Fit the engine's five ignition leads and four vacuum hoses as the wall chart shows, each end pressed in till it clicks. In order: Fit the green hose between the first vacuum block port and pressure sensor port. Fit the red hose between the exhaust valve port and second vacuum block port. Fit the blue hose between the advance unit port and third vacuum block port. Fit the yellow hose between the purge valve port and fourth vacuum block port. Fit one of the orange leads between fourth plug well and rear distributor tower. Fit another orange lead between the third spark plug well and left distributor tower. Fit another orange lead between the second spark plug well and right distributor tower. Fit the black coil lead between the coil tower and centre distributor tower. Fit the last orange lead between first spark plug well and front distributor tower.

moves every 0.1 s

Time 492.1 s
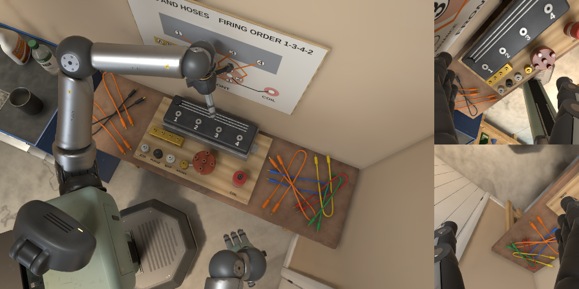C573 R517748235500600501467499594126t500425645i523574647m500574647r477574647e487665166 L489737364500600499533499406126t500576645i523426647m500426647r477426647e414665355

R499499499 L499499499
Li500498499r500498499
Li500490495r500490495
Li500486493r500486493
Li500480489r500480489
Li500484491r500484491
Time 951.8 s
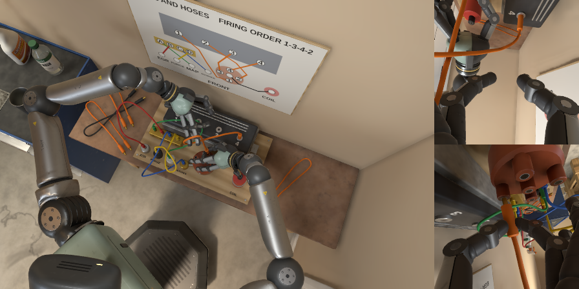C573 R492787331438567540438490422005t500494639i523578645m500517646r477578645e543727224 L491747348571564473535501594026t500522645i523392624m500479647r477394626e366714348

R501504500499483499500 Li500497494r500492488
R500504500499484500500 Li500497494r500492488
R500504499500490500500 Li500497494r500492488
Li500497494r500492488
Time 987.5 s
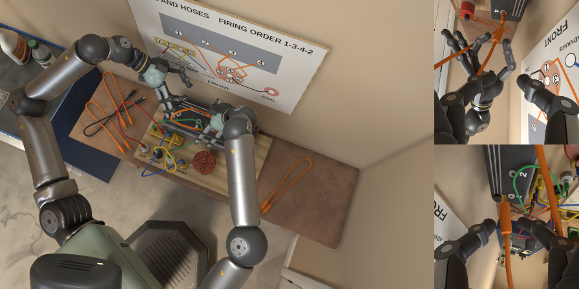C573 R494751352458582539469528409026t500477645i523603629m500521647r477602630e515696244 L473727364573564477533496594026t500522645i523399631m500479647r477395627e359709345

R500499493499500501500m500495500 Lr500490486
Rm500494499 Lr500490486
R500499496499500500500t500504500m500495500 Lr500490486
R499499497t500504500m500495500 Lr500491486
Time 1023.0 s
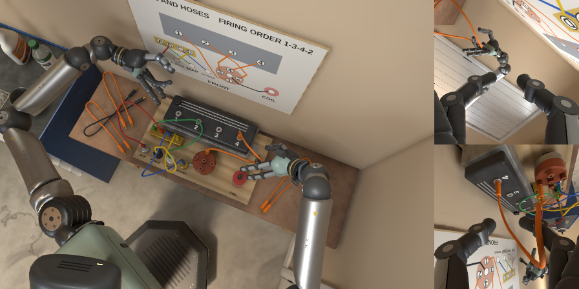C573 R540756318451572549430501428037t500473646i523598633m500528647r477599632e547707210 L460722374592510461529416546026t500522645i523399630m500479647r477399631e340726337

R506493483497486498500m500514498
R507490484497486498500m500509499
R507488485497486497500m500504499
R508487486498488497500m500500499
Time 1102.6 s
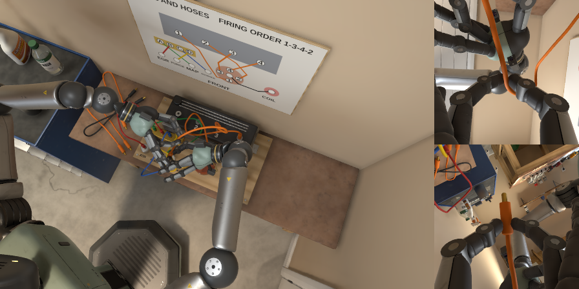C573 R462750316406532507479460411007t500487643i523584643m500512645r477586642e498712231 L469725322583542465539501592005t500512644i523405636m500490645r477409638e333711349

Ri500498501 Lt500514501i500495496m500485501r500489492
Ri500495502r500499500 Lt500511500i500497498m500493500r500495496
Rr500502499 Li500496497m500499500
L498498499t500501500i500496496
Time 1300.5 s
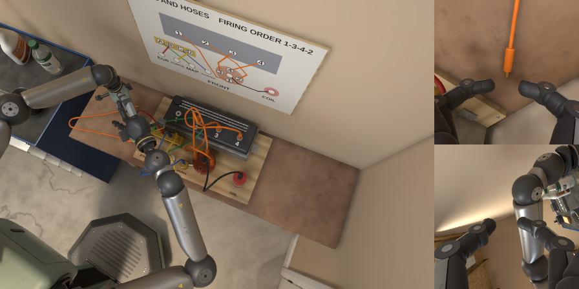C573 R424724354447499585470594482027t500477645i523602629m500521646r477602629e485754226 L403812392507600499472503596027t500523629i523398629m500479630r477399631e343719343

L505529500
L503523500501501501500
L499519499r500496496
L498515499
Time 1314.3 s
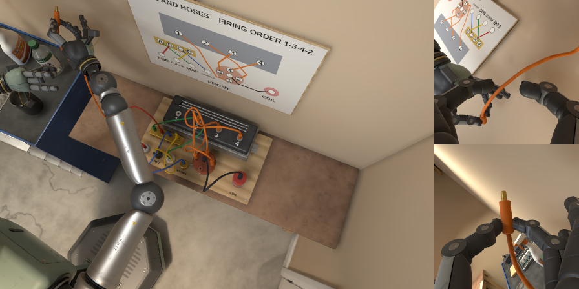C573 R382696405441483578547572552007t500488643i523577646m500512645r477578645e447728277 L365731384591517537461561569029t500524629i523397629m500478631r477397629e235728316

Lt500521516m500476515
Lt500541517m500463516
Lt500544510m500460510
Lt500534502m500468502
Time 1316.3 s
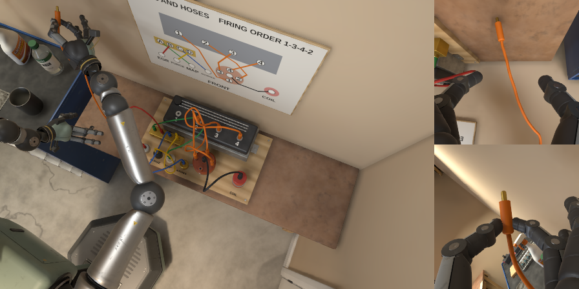C573 R382697405441483579547572552007t500488643i523577646m500512645r477578645e447728277 L367790359542574553421501561070t500550645i523397629m500462647r477397629e265723342

L501535495t500491500m500511500
L499519498t500491500m500512500
Rt500537475m500448449 L499506499t500491500m500512500
Lt500491500m500506500
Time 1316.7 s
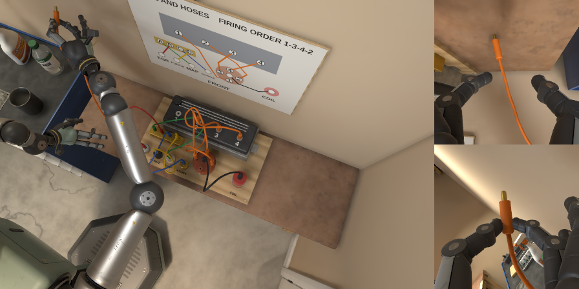C573 R381696405440483578547572552007t500488643i523577646m500512645r477578645e447728277 L366798359541574553421500561048t500541645i523397629m500475647r477397629e268727343

L501499498t500490500m500505500
Lt500489500
Lt500488500
Lt500497499m500503499
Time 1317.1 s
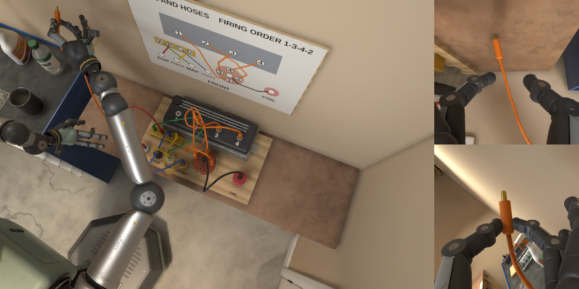C573 R382697405441483578547572552007t500488643i523577646m500512645r477578645e447728277 L367798359541574553421500561033t500529645i523397629m500479647r477397629e268727343

Lt500489497i500503502m500518494r500503503
Lt500498500i500500501m500501500r500501500
Lt500496500m500497501
Lt500498500m500497501
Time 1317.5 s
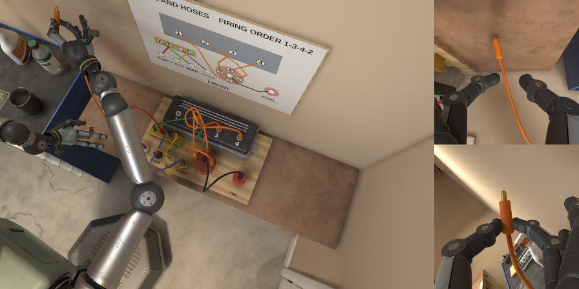C573 R382696405441483578547572552007t500488643i523577646m500512645r477578645e447728277 L366798359541574553421500561025t500525645i523398630m500482646r477401632e268727343

Lt500497500i500499499m500495501
Lr500498498
hold
Lr500498498
hold
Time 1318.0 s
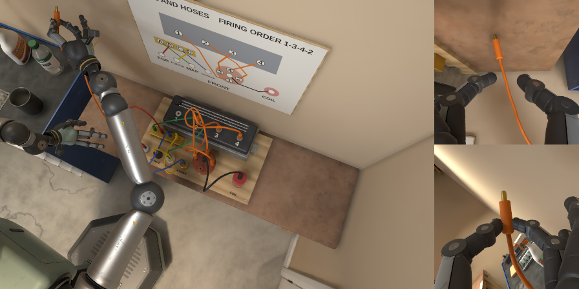C573 R382696405441483578547572552007t500488643i523577646m500512645r477578645e447728277 L366798359541574553421500561026t500523644i523398629m500479646r477403634e268727343

L501501498r500498498
L502511496495501497500r500497497
L504524495489501494500
L507533498484501492500r500495496
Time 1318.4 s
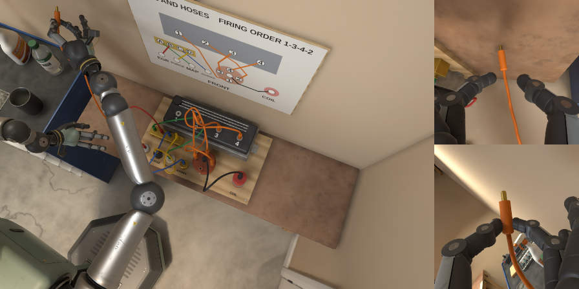C573 R382696405441483578547572552007t500488643i523577646m500512645r477578645e447728277 L368805358545577544421511561026t500522644i523398629m500479647r477405636e264730341

L511535503482502490500e487512491
L516525512487502492500e499507499
L520513520493501496500r500496496
L521506521497500498500r500496497
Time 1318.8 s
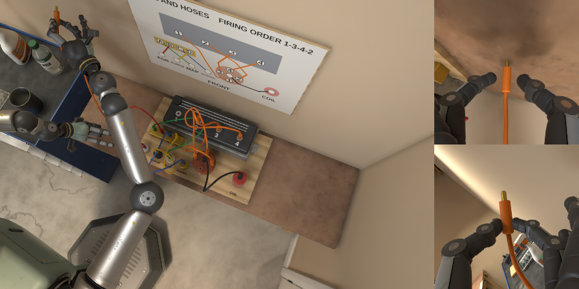C573 R382696405441483579547572552007t500488643i523577646m500512645r477578645e447728277 L375815364553579530424528559026t500522644i523398629m500479647r477401632e264734341

L518504518499500499500
L513503515r500496496
L510502511r500498498
L506500506
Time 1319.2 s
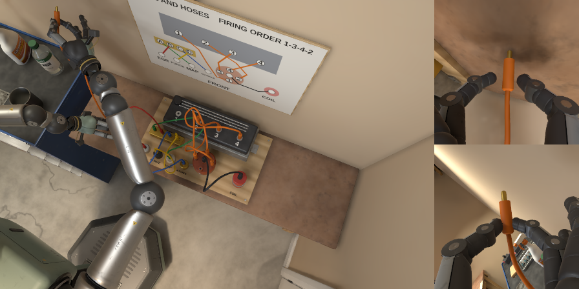C573 R382696405441483578547572552007t500488643i523577646m500512645r477578645e447728277 L381817370553579530424529559026t500522644i523398629m500479647r477397629e270736344

Rt500536476m500448448
hold
hold
L499498498t500498500m500503500
L498497497t500496500m500505500
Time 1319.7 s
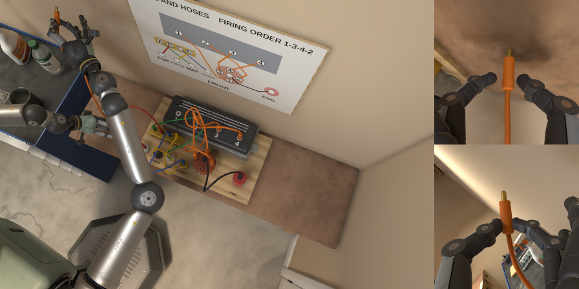C573 R382696405441483578547572552007t500488643i523577646m500512645r477578645e447728277 L381816370553579530424529559024t500522644i523398629m500480647r477397629e270736344

hold
Lt500496501m500505500
Lt500496501m500505500
Lt500496500m500505500
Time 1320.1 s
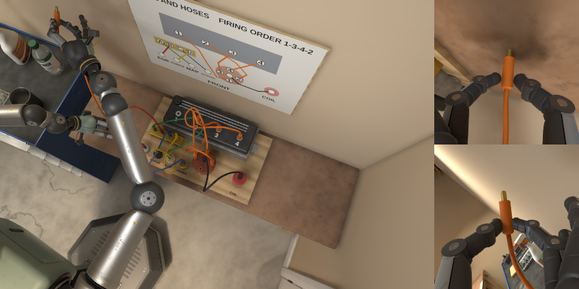C573 R382696405441483578547572552007t500488643i523577646m500512645r477578645e447728277 L381816370553579530424529559014t500518645i523398629m500486647r477397629e270735344

Lt500495500m500505500
Lt500499500m500501500
Lt500484493i500502502m500525487r500503503
Lt500469481i500504504m500544466r500506505
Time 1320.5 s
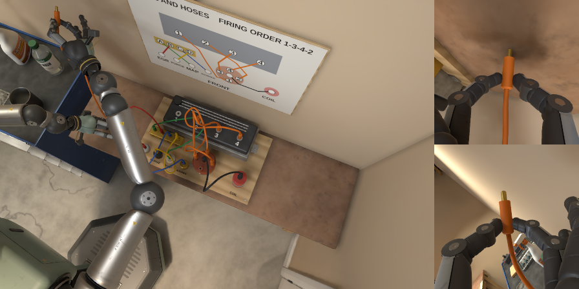C573 R382696405441483578547572552007t500488643i523577646m500512645r477578645e447728277 L380816370553579530424529559009t500515645i523398630m500489646r477398630e270735344

Lt500459470i500506505m500553448r500506505
Lt500461471i500506505m500551450r500506505
Li500506505m500552451r500506505
Lt500462473i500506505r500506505
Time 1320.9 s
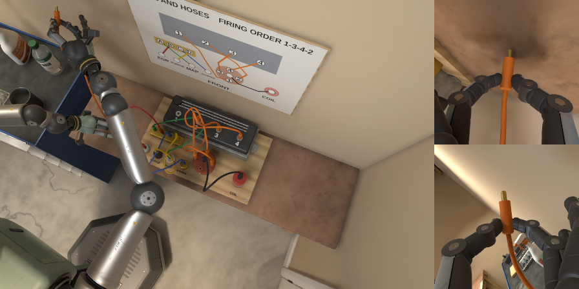C573 R382696405441483578547572552007t500488643i523577646m500512645r477578645e447728277 L380816370553579530424529559007t500513643i523405635m500489646r477405636e270735344

Lt500463474i500507505m500553450r500507505
R502499494499500500500 L498495499502505500500
R505499487497500502500 L494489498505513499500i500505503
R509498478495499504500 L490482498507518499500i500505503r500503502
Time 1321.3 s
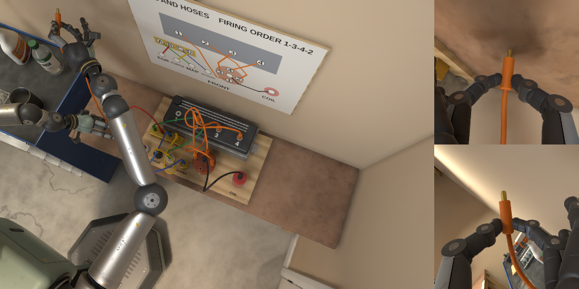C573 R383697402441484579546574549007t500488643i523577646m500512645r477578645e450728276 L379813370557577527432526569007t500513643i523412640m500489646r477411640e267735342

R514497469493498506500 L487475498507520499500i500506503r500503502
R520497460491498508500 L487469499507521499500
R524498454488498509500 L486466499507521500500i500504502
R527499451487498510500 L487465500507520500500i500504502
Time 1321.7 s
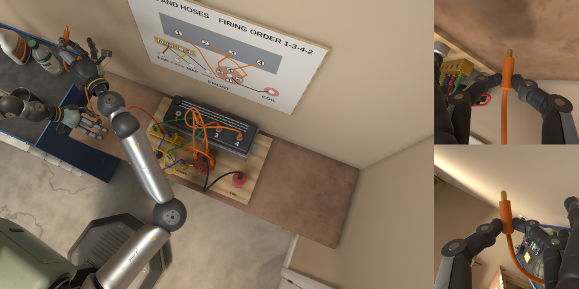C573 R392696385441489580535586538007t500488643i523577646m500512645r477578645e464732265 L373800370565575516457518588007t500513643i523417643m500489646r477414642e257731337

R528499450487498510500 L488464501507519499500
R529500450487497510500 L490463502508520499500
R529500452487497510500 L494463502508520499500i500503501
R530501454487497510500 L499463503507520500500e504487504
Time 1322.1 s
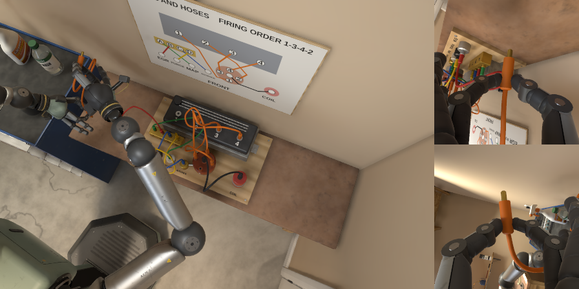C573 R404697365440495580520596521007t500488643i523577646m500512645r477578645e477735249 L369785371569572505485508599007t500513643i523421645m500489646r477414642e252728333

R532502456486497510500m500448447 L502462505507520500500
R534502458486497510500 L505462504505515500500
R537502460487497510500 L505462503
R539503464487497510500 L507463502
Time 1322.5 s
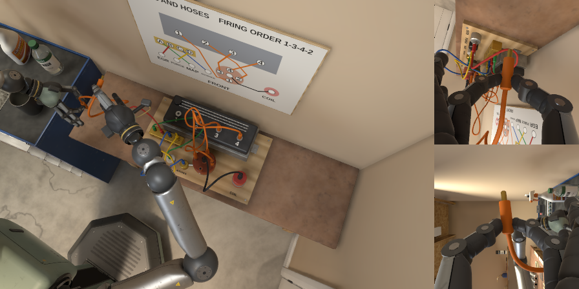C573 R419699347437501578505600502007t500488643i523577646m500512645r477578645e486736232 L371769373569572497503502600007t500513643i523422645m500489646r477414642e255722336

R543504466487498510500 L509463503
R546505468487498510500 L512466502
R548506470487497510500 L516467502
R545505475488497509500 L518470502e519485509
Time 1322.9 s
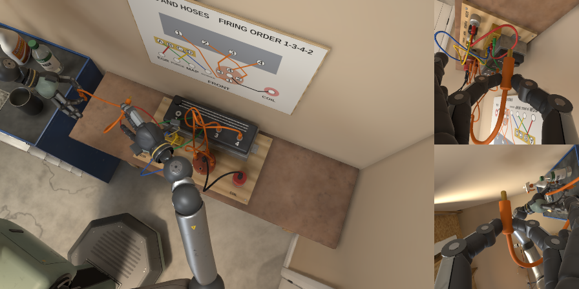C573 R439701334434507575490598483007t500488643i523577646m500512645r477578645e491736215 L377754374569572497502502600007t500513643i523422645m500489646r477414642e261717339

R537504481490498507500 L517477502e517485507
R523502488494499504500 L511485501
R509500495
hold
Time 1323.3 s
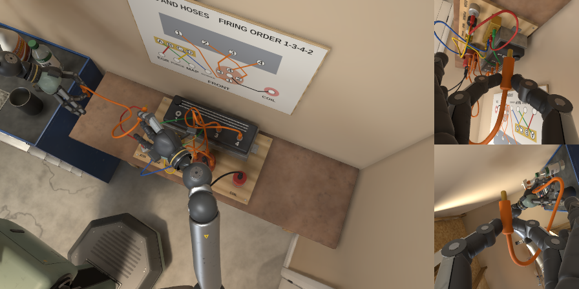C573 R448702330433508574485596475007t500488643i523577646m500512645r477578645e491736210 L381749375569573497502502600007t500513643i523422645m500489646r477414642e266713341

R498499499500500500500 L498499500500500499500
hold
hold
R500499499
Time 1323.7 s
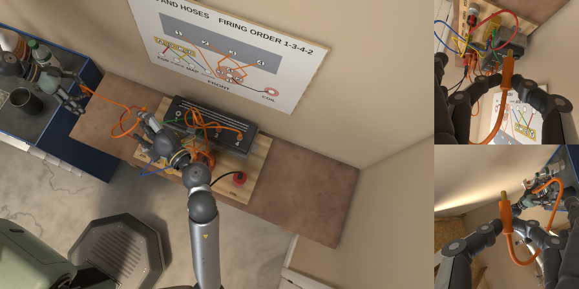C573 R447702330433508574485596475007t500488643i523577646m500512645r477578645e491736210 L381749375569572497502502600007t500513643i523422645m500489646r477414642e266713341

hold
R499499500
hold
hold
hold
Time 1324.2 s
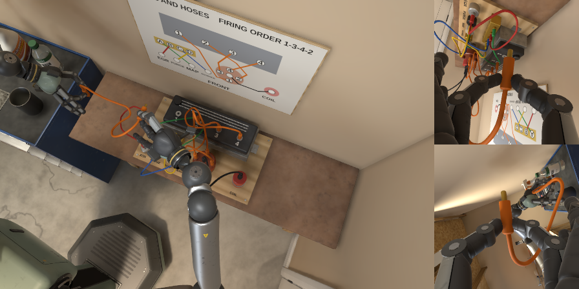C573 R447702331433509574485596475007t500488643i523577646m500512645r477578645e491736210 L381749375569572497502502600007t500513643i523422645m500489646r477414642e266713341

R499499499 B498496499
B493484495
L501499497 B487470491
B482457488
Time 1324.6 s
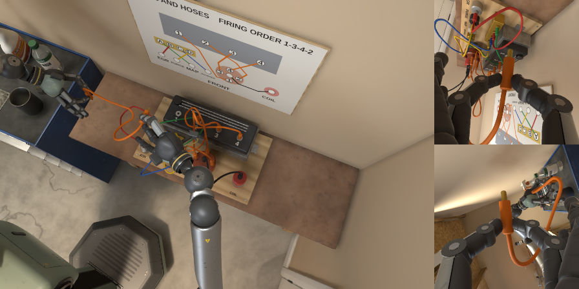C573 R451703326434509575485596475007t500488643i523577646m500512645r477578645e495736202 L385750370570572495504503600007t500513643i523422645m500489646r477414642e271713336

B478450485
Lt500463475m500553449 B478450485
B480454486
B484465490
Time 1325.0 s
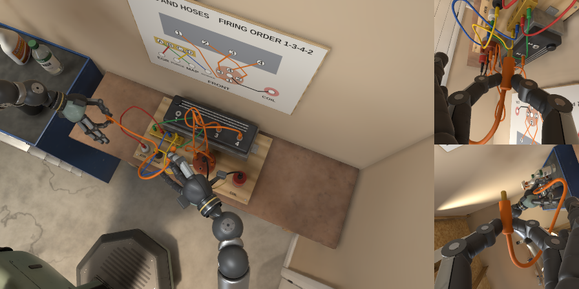C573 R471702298437508578483596477007t500488643i523577646m500512645r477578645e507736177 L407749346569572493508502600007t500513643i523422645m500489645r477414642e289713320

B490479493
R494500505
Rt500536477m500448446
hold
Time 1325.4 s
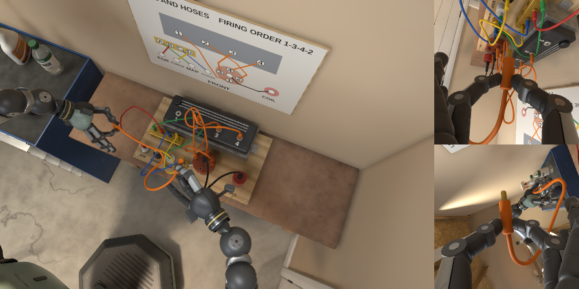C573 R474702293438508578483596476007t500488643i523577646m500512645r477578645e509736170 L411749342569572492509502600007t500513643i523422645m500489645r477414642e294713315

hold
hold
hold
hold
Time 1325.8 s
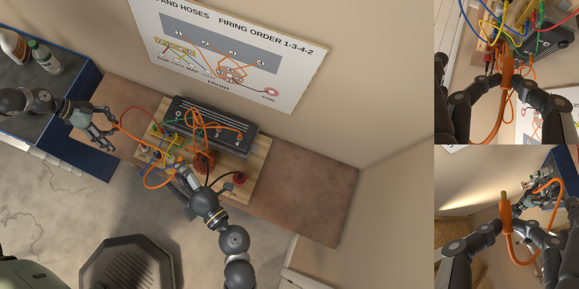C573 R474702293438508578483596477007t500487644i523577646m500512645r477578645e509736170 L411749341569572492510502600007t500513643i523422645m500489645r477414642e294713316

hold
hold
hold
hold
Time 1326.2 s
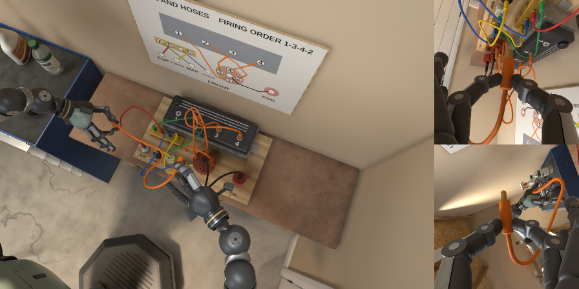C573 R474703293438509578483596476007t500487644i523577646m500512645r477578645e509736170 L411750342569572492509502600007t500513643i523422645m500489645r477414642e294713316

hold
R498508501495504504500 L507487503
R496518505489508509500 L516476510500501500500
R495524508485512513500 L529474517499502499500
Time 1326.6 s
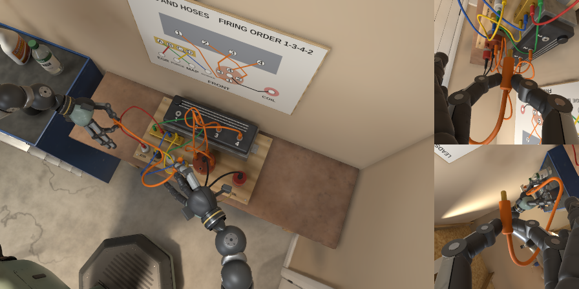C573 R473706294442511581476592470007t500487644i523577646m500512645r477578645e509737169 L414744344569572491510502599007t500513643i523422645m500489645r477414642e298710317

R495526508482515516500 L538479522
R495525508482517517500 L544486526500502499500
R495524507483518518500 L546493528500502499500
R494523507484519519500 L548500530499502499500
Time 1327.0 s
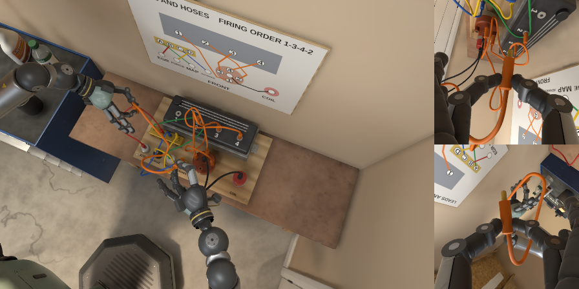C573 R472718299459521589446573458007t500487644i523577646m500512645r477578645e509740170 L432739355569571488514504599007t500513643i523422645m500489645r477414642e321704320

R493523507485519519500 L547505530499502499500
R493525508486519519500 L544517528499502499500
R494525508488519519500 L539528525500502498500e570509487
R494523508491517516500 L529540519500501498500e550521491
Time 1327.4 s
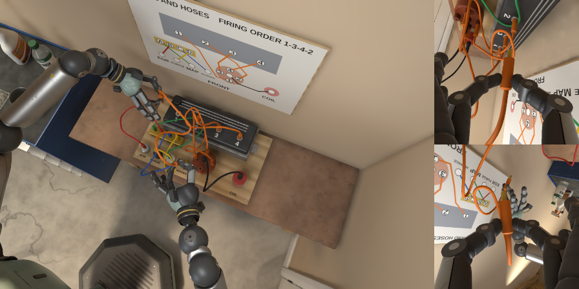C573 R470729303478531593417545466007t500487644i523577646m500512645r477578645e508742175 L452746367570570483518506598007t500513643i523422645m500489645r477414642e353703317

R494519507494513512500 L518548513500501499500m500553448e535530496
R494511504497507506500 L510552508500501499500
R497503501499503502500 L506548505
L503542501500500499500
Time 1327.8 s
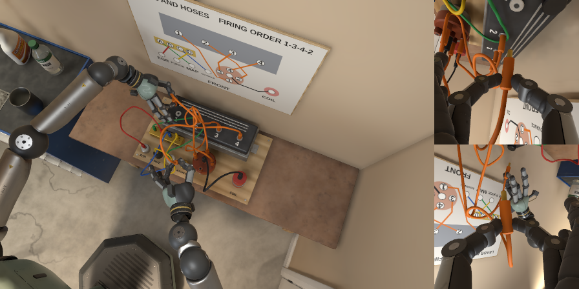C573 R469735305487534593409533475007t500487644i523577646m500512645r477578645e508744178 L458767372570569481520507598007t500513643i523422645m500489645r477414642e363715316

L500531499
L497517499
L497506498
hold
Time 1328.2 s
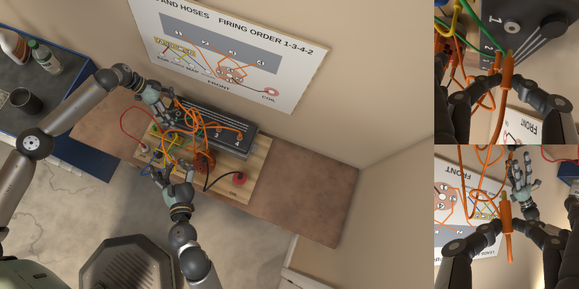C573 R469735305487534593409533475007t500487644i523577646m500512645r477578645e508744178 L459776372570569481520506598007t500513643i523422645m500489645r477414642e363720317

hold
hold
hold
hold
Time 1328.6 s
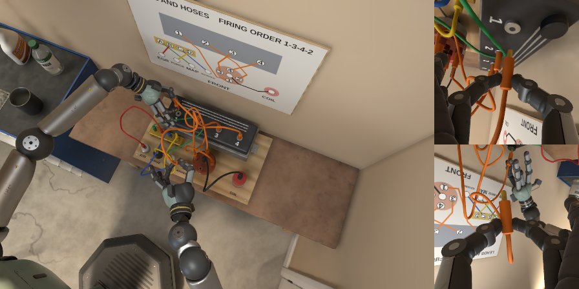C573 R469735305487534593409533475007t500487644i523577646m500512645r477578645e508744178 L459776372570569481520506598007t500513643i523422645m500489645r477414642e363720317

L497499497
hold
hold
hold
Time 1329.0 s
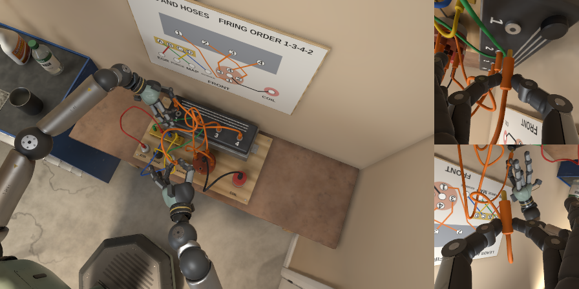C573 R469735305487534593409533475007t500487644i523577646m500512645r477578645e508744178 L458776372570569481520506598007t500513643i523422645m500489645r477414642e362720317

hold
L499505498501500504500
L500511497502500507500
L501513497
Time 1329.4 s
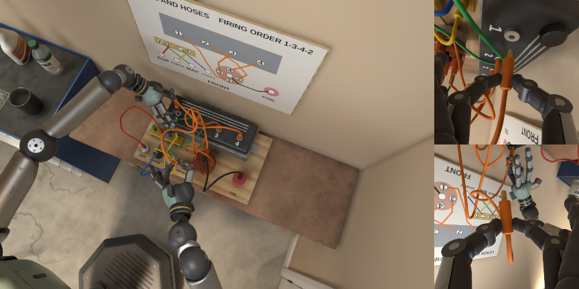C573 R469735305487534593409533475007t500487644i523577646m500512645r477578645e508744178 L459779372566573482519506598007t500513643i523422645m500489645r477414642e366720315

L499513498
L497509498
Lt500464476m500553447
hold
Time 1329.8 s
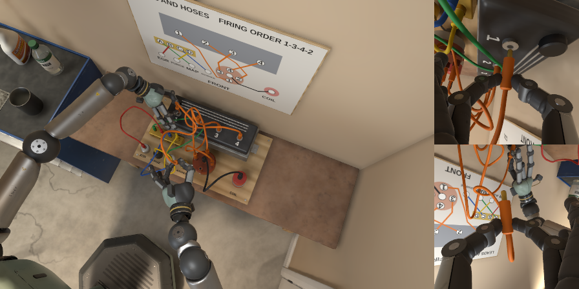C573 R469735305487534593409533475007t500487644i523577646m500512645r477578645e508744178 L459783372566573483519506598007t500513643i523422645m500489645r477414642e367722315

hold
hold
hold
L497501497500500498500
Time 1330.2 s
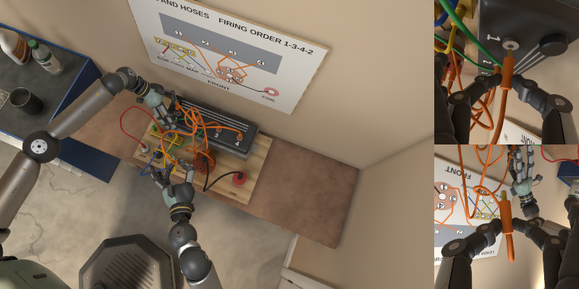C573 R469735305487534593409533475007t500487644i523577646m500512645r477578645e508744178 L459782372566573483519506598007t500513643i523422645m500489645r477414642e367722315

L497503497499500496500
L496505499
L498506498500500499500
L499506497
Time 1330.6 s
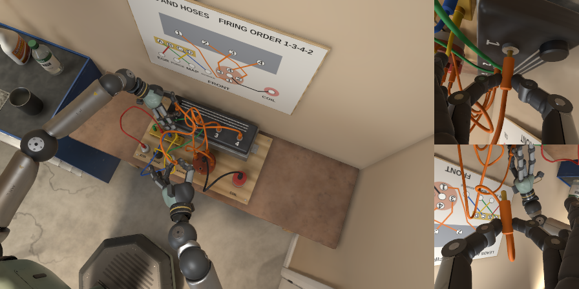C573 R469735305487534593409533475007t500487644i523577646m500512645r477578645e508744178 L459785372569571482520506598007t500513643i523422645m500489645r477414642e364724316

L498505497
L498505498
hold
hold
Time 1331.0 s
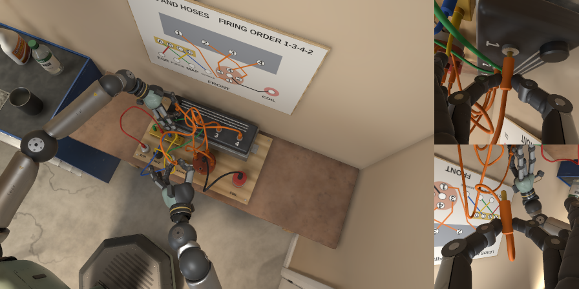C573 R469735305487534593409533475007t500487644i523577646m500512645r477578645e508744178 L459785372569570482520505598007t500513643i523422645m500489645r477414642e364725317

hold
L497504498
L496505499
L495510499
